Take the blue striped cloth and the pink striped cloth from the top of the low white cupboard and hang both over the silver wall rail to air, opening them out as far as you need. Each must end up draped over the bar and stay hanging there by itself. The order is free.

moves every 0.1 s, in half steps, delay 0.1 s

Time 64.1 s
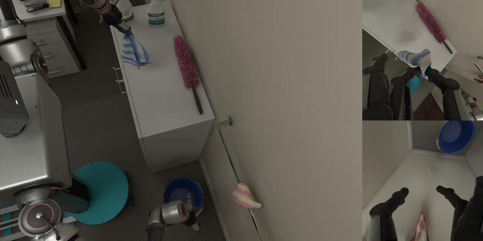C566 R525812270543590497459522588059t500461645i523602629m500537646r477602629e474719201 L445714447536593511580476445000t500511646i523422645m500493647r477413641e345637451

hold
hold
hold
hold
hold
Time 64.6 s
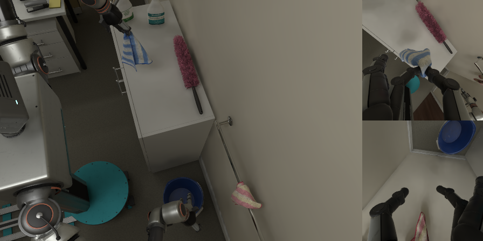C566 R525812270543590497459523588059t500461645i523602629m500537646r477602629e474719201 L444714447536593511580476445000t500511646i523422645m500493647r477413641e345637451

hold
Lr500498499
hold
hold
hold
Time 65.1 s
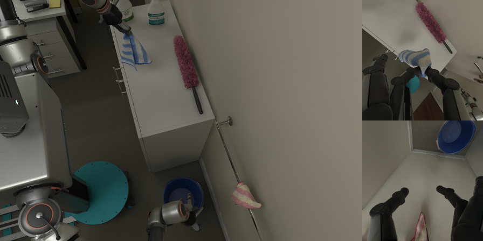C566 R525812270543590497459523588059t500461645i523602629m500537646r477602629e474719201 L444714447536593511580476445000t500511646i523422645m500493647r477412641e345637451

hold
hold
hold
hold
hold
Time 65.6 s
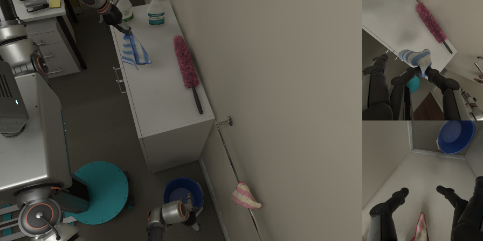C566 R525812270543590497459523588059t500461645i523602629m500537646r477602629e474719201 L444714447536593511580476445000t500511646i523422645m500493647r477411640e345637451

hold
hold
hold
hold
hold
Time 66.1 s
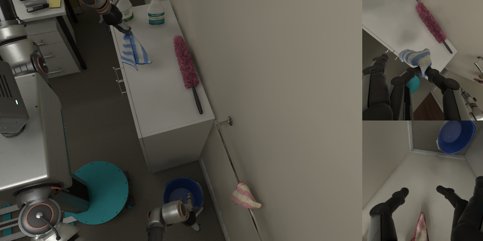C566 R525812270543590497459523588059t500461645i523602629m500537646r477602629e474719201 L444714447536593511580476445000t500511646i523422645m500493647r477411640e345637451

hold
hold
hold
hold
hold
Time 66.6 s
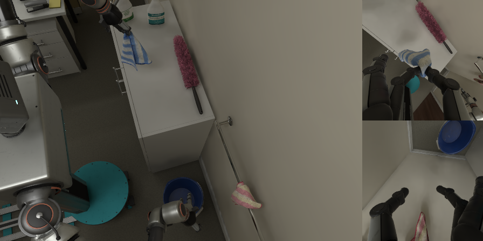C566 R525812270543590497459523588059t500461645i523602629m500537646r477602629e474719201 L444714447536593511580476445000t500511646i523422645m500493647r477411640e345637451

hold
hold
hold
hold
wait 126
L502504498498500489500
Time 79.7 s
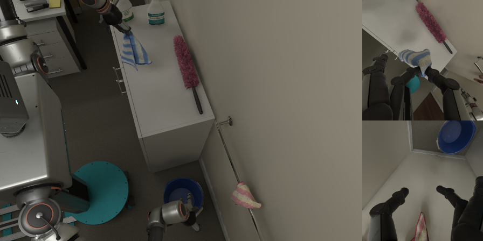C566 R525812270543590497459523588059t500461645i523602629m500537646r477602629e474719201 L444714447536593511580476445000t500511646i523422645m500493647r477411640e345637451

L505508497498500479500
L505512497496500471500
L505514495495500466500
L505514495496498464500
L507514495496498462500
